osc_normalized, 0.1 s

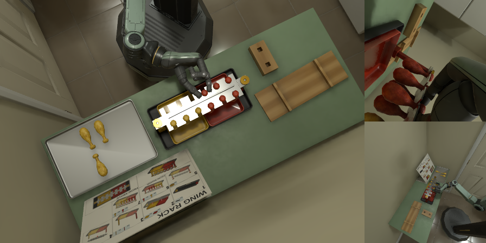R 349 457 1005, 43 89 -10, -90 44 0, 9, tips 20 36 149, 21 74 150, 8 54 76, -13 52 68. Base. Camera 564 535 2028, -9 -8 -99, -56 83 -1

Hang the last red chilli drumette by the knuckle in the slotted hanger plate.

[-0.003, -0.005, 0.011, 0.000, 0.000, 0.000, 0.82, 0.000, -0.011, 0.002, -0.004, 0.016, -0.002, 0.000, 0.000, 0.000, 0.000, 0.000, 0.000, 0.000, 0.000, 0.000]
